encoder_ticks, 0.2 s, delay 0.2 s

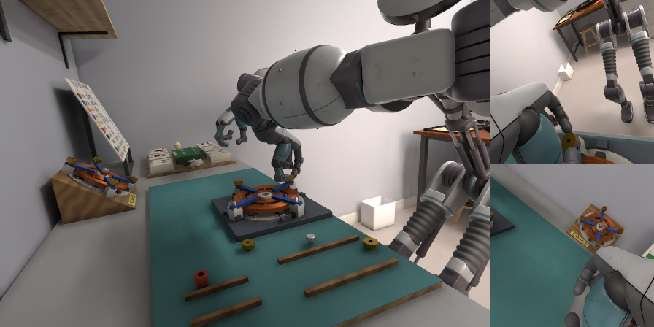R joints 148 84 -114 124 73 -59 37, 641 -386 121, 0 1 -100, 99 16 0, 17, tips 24 32 133, 26 85 135, 9 55 92. L joints 126 29 -97 102 128 -76 -79, 583 -39 67, 0 2 -100, 82 58 2, 14, tips 24 -34 133, 26 -82 136, 9 -54 83. Torso joints 362. Base. Camera 923 626 313, -30 -92 -25, -94 33 -9
3737,3000,751,3461,2877,1379,2465,17,24,32,133,26,85,135,9,55,92,3477,2378,942,3203,3499,1188,1150,14,24,-34,133,26,-82,136,9,-54,83,362,0,0,2048

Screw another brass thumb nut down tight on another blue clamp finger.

3741,3000,754,3461,2880,1375,2463,17,23,31,133,25,85,135,9,55,92,3554,2483,857,3351,3353,1514,1642,13,24,-35,133,26,-82,136,9,-54,92,359,0,0,2048
